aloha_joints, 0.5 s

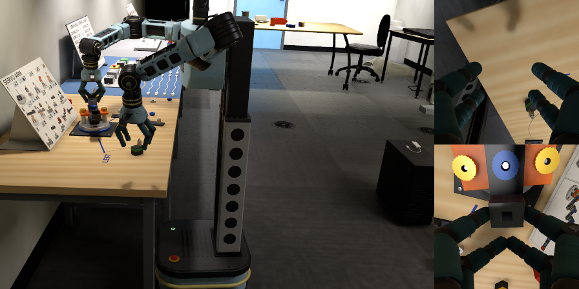R joints 93 28 -101 91 -91 83 -128, 495 -100 121, 2 -8 -100, 98 20 1, 30, tips 18 -23 131, 19 24 131, -19 6 125, -19 -6 125. L joints 31 121 -55 123 115 -62 162, 280 438 136, -6 -17 -98, 94 -34 0, 54, tips 19 35 131, 19 -35 131, -19 -35 131, -19 35 131. Torso joints 699. Base. Camera 201 1788 674, -12 -92 -37, -99 11 6
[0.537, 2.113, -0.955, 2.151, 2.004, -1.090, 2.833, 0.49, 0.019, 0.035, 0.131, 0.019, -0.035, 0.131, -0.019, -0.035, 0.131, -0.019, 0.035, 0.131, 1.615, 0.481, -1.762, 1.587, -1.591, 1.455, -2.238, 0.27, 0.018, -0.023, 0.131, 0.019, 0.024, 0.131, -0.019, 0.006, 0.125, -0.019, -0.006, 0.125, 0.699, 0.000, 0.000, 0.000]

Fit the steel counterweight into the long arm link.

[0.537, 2.113, -0.955, 2.151, 2.004, -1.090, 2.833, 0.49, 0.019, 0.035, 0.131, 0.019, -0.035, 0.132, -0.019, -0.035, 0.132, -0.019, 0.035, 0.132, 1.605, 0.481, -1.768, 1.586, -1.600, 1.444, -2.237, 0.26, 0.018, -0.023, 0.132, 0.019, 0.024, 0.131, -0.019, 0.007, 0.125, -0.019, -0.007, 0.125, 0.699, 0.000, 0.000, 0.000]
